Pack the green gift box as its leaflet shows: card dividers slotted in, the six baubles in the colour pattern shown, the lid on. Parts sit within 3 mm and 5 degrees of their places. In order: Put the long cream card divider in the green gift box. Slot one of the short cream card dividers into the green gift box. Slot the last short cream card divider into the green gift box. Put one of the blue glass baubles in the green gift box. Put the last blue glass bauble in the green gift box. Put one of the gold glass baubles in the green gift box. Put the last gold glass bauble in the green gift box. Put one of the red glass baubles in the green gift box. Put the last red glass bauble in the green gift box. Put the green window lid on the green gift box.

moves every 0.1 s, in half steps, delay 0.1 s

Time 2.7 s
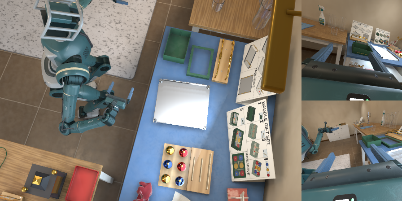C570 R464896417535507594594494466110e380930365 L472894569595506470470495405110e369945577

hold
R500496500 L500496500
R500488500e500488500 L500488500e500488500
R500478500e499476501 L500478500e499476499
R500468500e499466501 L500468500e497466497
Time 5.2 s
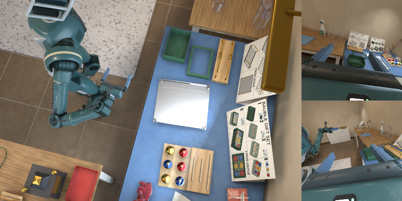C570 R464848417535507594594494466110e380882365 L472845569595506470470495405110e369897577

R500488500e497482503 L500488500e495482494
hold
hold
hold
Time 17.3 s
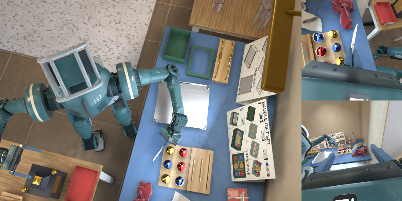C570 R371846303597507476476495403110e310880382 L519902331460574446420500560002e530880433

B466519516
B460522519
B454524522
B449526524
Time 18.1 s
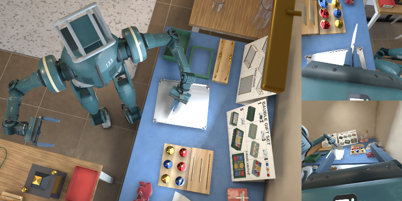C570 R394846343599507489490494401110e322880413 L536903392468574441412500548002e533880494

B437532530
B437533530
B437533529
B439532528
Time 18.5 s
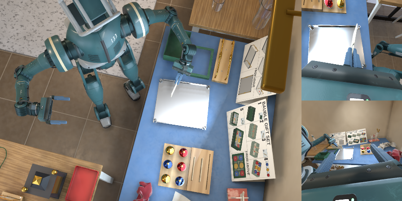C570 R405846372600507498499494400110e328880434 L543902432473574439408500540002e530881534

B442530527
B446528526
B450527524
B454525522
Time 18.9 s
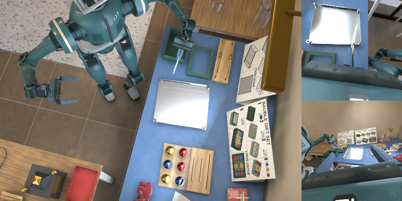C570 R412846397600507506507494400110e331880453 L545902468478574437405500533002e524881568

B459522519
B465518516
B472515513
B479511511
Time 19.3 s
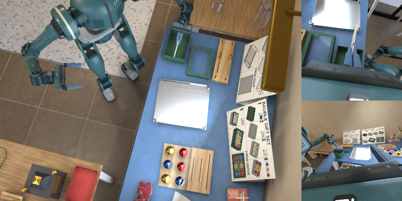C570 R416846414599507511512494401110e332880466 L545902492481574436404500528002e519881591

B486508507
B493504503
hold
hold
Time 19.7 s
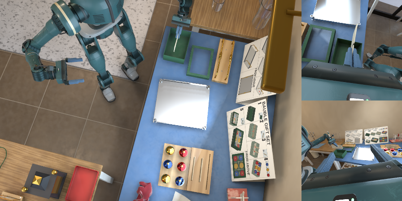C570 R417846418599507512513494401110e332880469 L545902498482574435404500527002e518880596

L503528506
L505554514499498501500
L506560516
L506552513
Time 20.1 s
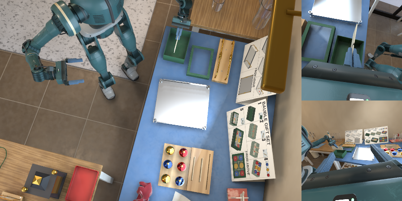C570 R417846418599507512513494401110e332880469 L546911500482574435403499526002e514882597

L504530507
hold
hold
L500500500
hold
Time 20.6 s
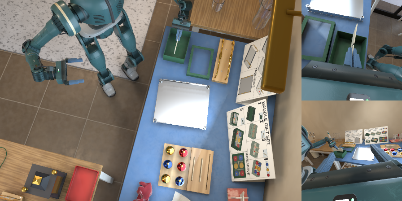C570 R417846418599507512513494401110e332880469 L547915501482574435403500526002e512883597

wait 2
L504512504
L505526509503500500500
L504528507
L501522504
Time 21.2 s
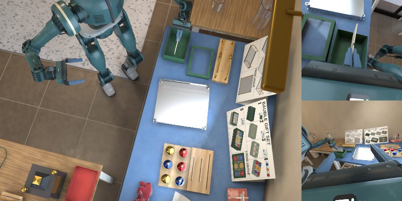C570 R417846418599507512513494401110e332880469 L547919502482574436403499526002e512883597

L500522500
L500526500
L501530501
L500530503
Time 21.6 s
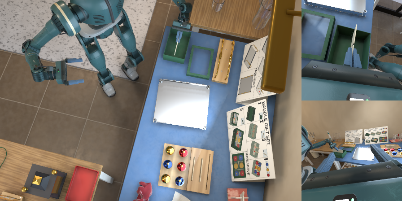C570 R417846418599507512513494401110e332880469 L547923502483575437403499526002e511884597

L499534501
L500542500
L497550500
L498558504e474524489
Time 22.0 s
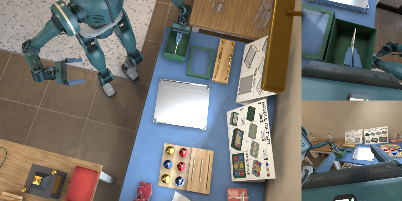C570 R416846418599507512513494401110e332879469 L548928501484578439403500525002e512884595

L500560508
L498560510
hold
R511498503 L507506502501500501500
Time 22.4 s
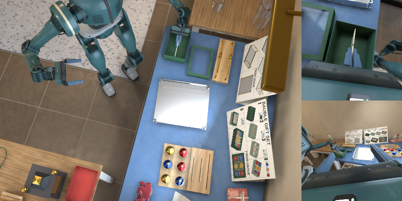C570 R415847418599506512513494401110e332880469 L548930500487580441403503525002e512886594

hold
R507496502 L504506496491500502500
hold
L497508500
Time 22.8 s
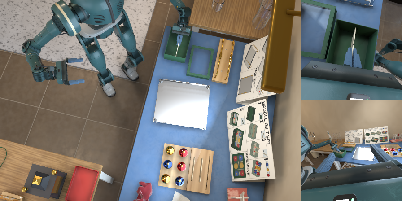C570 R417846418599507513513494401110e332880469 L549929501488582444403503525002e514885595

L499506499
L499504499
L497502497
hold
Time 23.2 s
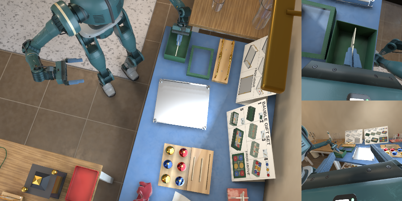C570 R417846418599507512513494401110e332880469 L549929501488581443403503525002e513885595

L499500499
hold
L499500499
L499494499
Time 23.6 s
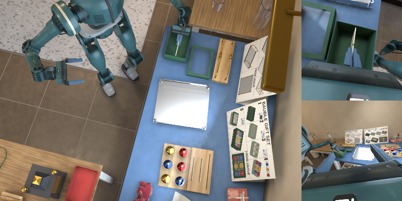C570 R417846418599507512513494401110e332880469 L549928501487581442403503525002e513885595

L499482499
L499462499494500503500
L499446496491500505500
L496440490487500506500
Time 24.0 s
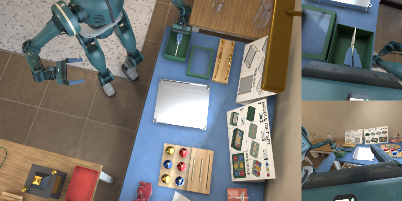C570 R417846418599507512513494401110e332880469 L549923501486578439403502525002e514883596

L495440483485502508500
L490460474490502507500
L488488465
L490502471
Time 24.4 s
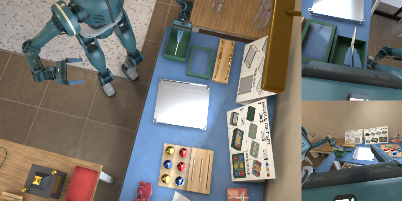C570 R417846418599507512513494401110e332880469 L547913496482572433403499526002e516884594

hold
L499502499
Le492506497
hold
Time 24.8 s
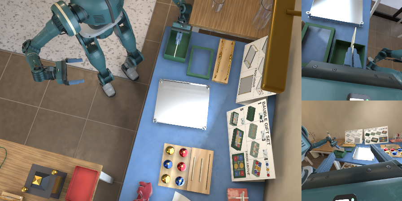C570 R417846418599507512513494401110e332880469 L546913493482572433403499526002e516885593

hold
hold
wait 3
L500500497
hold
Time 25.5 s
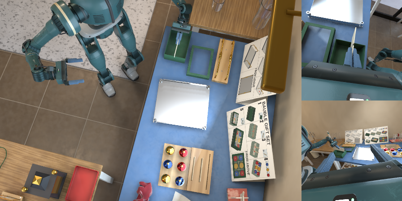C570 R417846418599507512513494401110e332880469 L546913493482572433403499526002e515885593

L500500500
hold
hold
L499512499501498499500
L500524497503498497500
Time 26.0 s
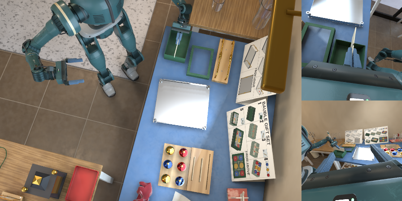C570 R417846418599507512513494401110e332880469 L546913493482572433403500525002e515885593

L501524501
L503516506
L501514507
L502516509503500500500
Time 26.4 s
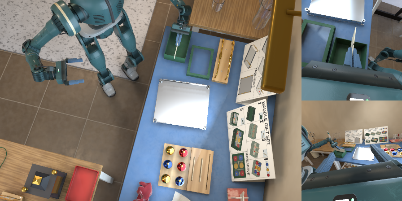C570 R417846418599507512513494401110e332880469 L546917493483573433403500525002e514886593

L502518511
L502520511
hold
L501506504
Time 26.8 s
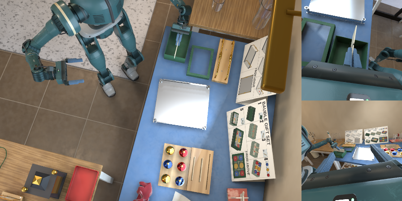C570 R417846418599507512513494401110e332880469 L547920495483572433403500525003e513886594

L501490504
L502476509
L506474519500500500500
L509484527
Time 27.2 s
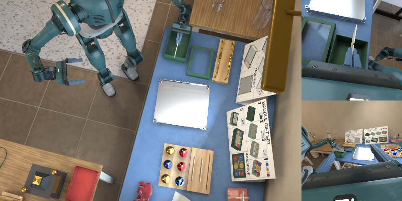C570 R417846418599507512513494401110e332880469 L547916496483574434403500525002e514884595

L505494520
hold
hold
hold
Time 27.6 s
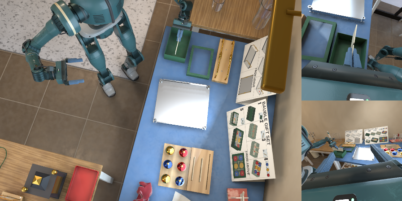C570 R417846418599507512513494401110e332880469 L548915500483573434403500525002e513883597

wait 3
L501512501496500501500
L501524501493502504500
L501526501
L500522500
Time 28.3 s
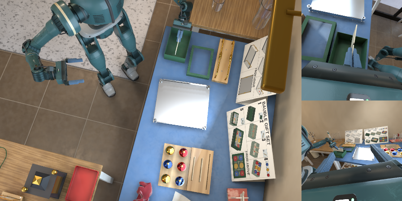C570 R417846418599507512513494401110e332880469 L548919500481571432403499526002e511884596

L500524500
L500526500
L500524500
L500524500
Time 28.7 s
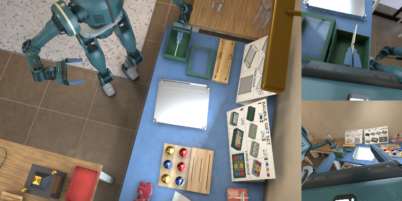C570 R417846418599507512513494401110e332880469 L548924500481571432403499526002e510885596

L500530500
L499538501
L499540501e485514489
L500536500
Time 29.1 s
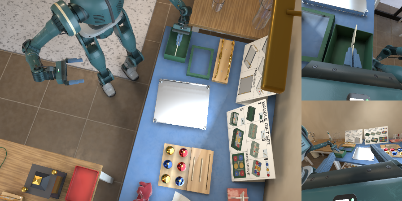C570 R417846418599507512513494401110e332879469 L548931500481571432403499525002e508888594

L500526500
L500518500
L500510500
hold
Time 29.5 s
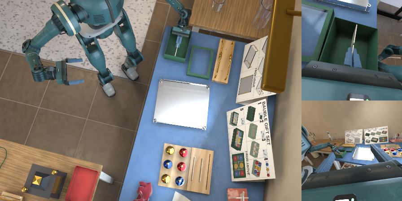C570 R417846418599507512513494401110e332879469 L548936500481571432403499526002e507889593

hold
L500504500
L500506500
hold
L500506500501500499518
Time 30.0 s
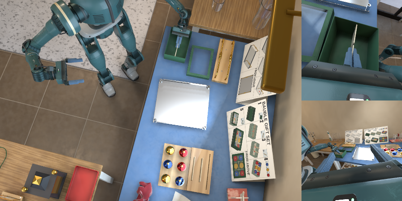C570 R417846418599507512513494401110e332879469 L548936500481570431403499526002e507889593

hold
hold
hold
L500496500
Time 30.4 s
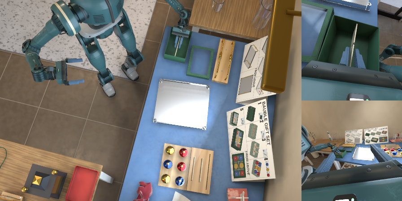C570 R417846418599507512513494401110e332879469 L548937500481570431403499526020e507889592

L500474500
L503448500
L507422496500498500500
L516412491
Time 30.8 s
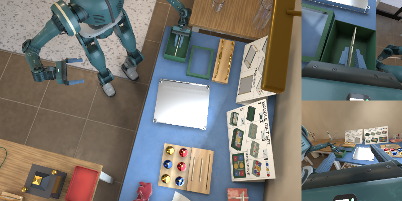C570 R417846418599507512513494401110e332879469 L549929500482571432403500525020e509886595

L544426474501494501500e548490481
L570450455503488500506
L586470446501486499500
L591478445501486499500
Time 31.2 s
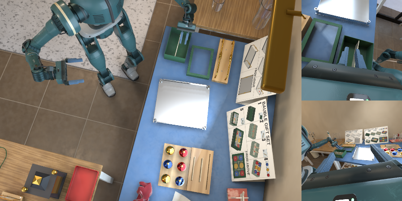C570 R417846418599507512513494401110e332879469 L559915493486571431402499519026e522885588

L591480445501486499500
L591480445501484499500
L591480445501484499500e548494425
L591480445501486499500e545492419
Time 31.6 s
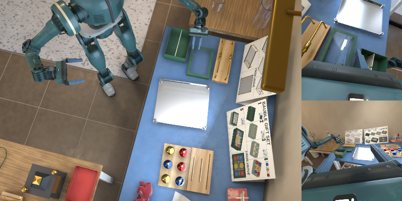C570 R417846418599507512513494401110e332879469 L579910481494572431400499508026e534883573

L588484445501486499500
L581494449501486499500
L554516467501490499500
L526534484
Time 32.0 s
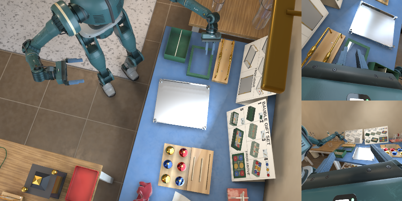C570 R417846418599507512513494401110e332880469 L597908470500573432400499499026e542879557

L509528495
hold
hold
L497502500
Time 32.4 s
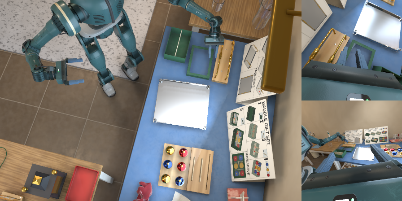C570 R417846418599507512513494401110e332880469 L599912469501573432400499498026e541880556

hold
hold
hold
B502499499
B506496498
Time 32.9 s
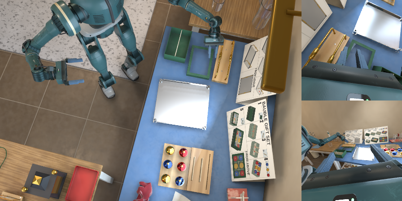C570 R417846418599507512513494401110e332880469 L599912469501573432400500498026e541880556

B512492497
B518487496
B525483494
B531479493
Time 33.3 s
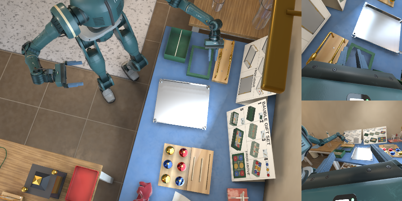C570 R416846411599507511512494401110e332880461 L598912460501573432400500499026e542880545

B536476491
B540473490
B544470489
B548467489
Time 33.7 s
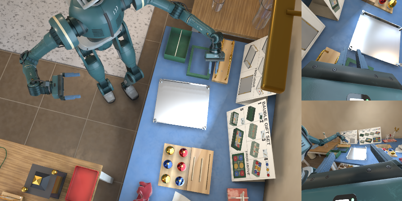C570 R414846392599507509509494401110e330880444 L597912436499573432400500502026e543880521

B551465488
B554463487
B555462486
B556461486
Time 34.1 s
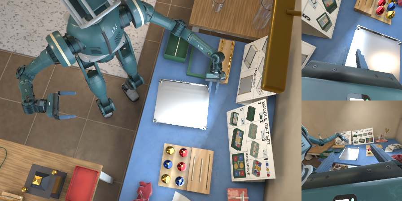C570 R409846365600507505505494400110e328880420 L594912402496573432400500505026e543880489

B557461486
B557462487
B555463487
B553463487
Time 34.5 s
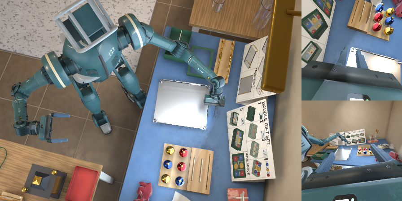C570 R403846336600507501501494400110e324880394 L590912366493573432400500509026e543880454

B550465487
B547468488
B544471490
B540473491
